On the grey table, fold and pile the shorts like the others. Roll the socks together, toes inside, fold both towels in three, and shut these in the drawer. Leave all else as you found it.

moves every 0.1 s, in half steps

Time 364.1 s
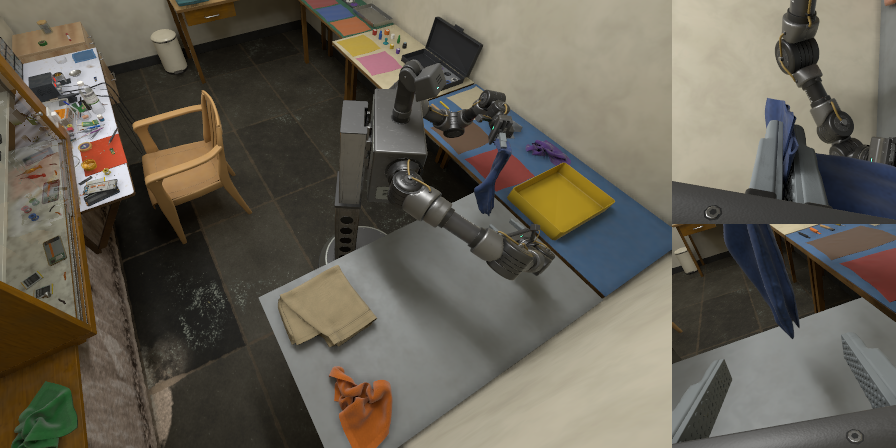C556 R673780440472532591595499530088e631718363 L655710473482500402500600500004e644759569

R508492544483482495500
R507496542483482495500
R501500540484482493500
R498500537484482493500
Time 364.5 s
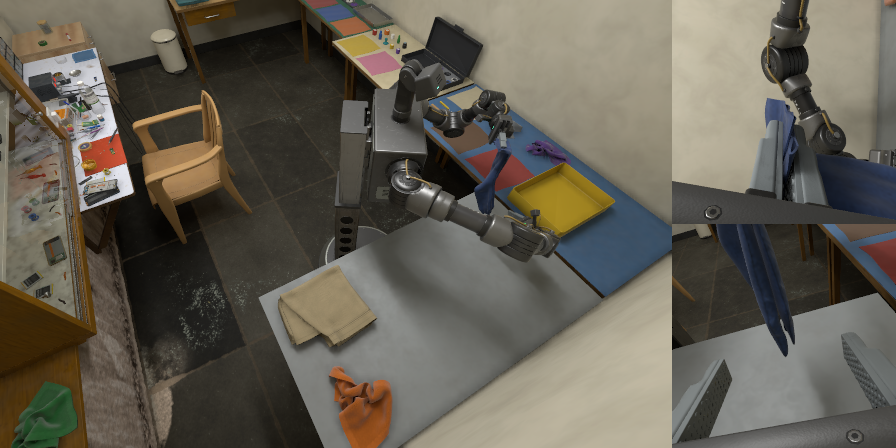C556 R674780448462543582591499542088e639711373 L655710474482500402500600500004e644759569

R493502534484484493500
R490502534487488493500
R485504533493492496500
R483510533e507508510
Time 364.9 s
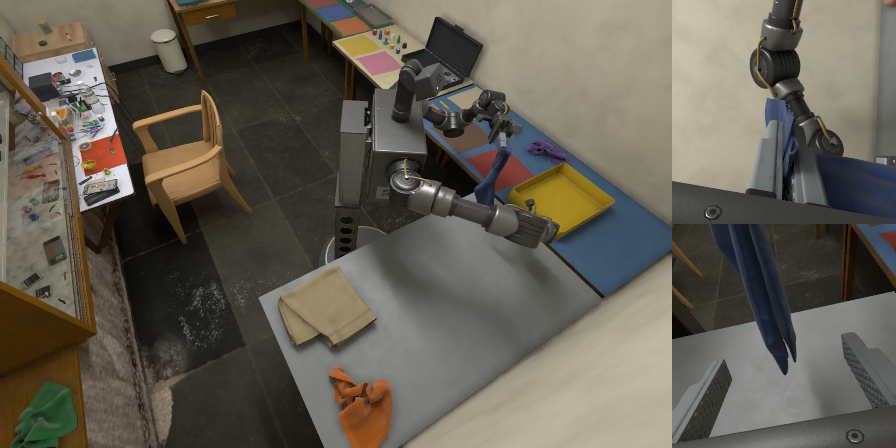C556 R672780454458550576587500549088e643705381 L655710474482500402500600500004e644759569

R484516532
R481520532
R480526533
R483526533
